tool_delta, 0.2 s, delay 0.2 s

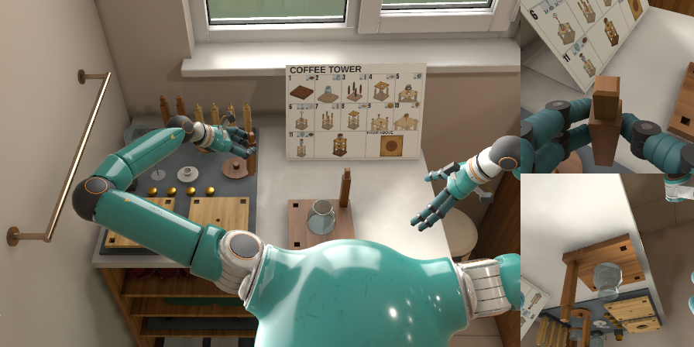R 354 935 763, -51 84 20, -35 1 -94, 126, tips 0 -75 146, 12 74 147, -12 74 147. L -65 991 1017, 70 61 36, 42 4 -90, 15, tips 0 15 145, 12 -17 146, -12 -17 146. Base. Camera 1971, -3 74 68, 100 4 0

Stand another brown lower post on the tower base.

R500500500 L526578548471504518485t500469482i500526488m500525489 B500500500
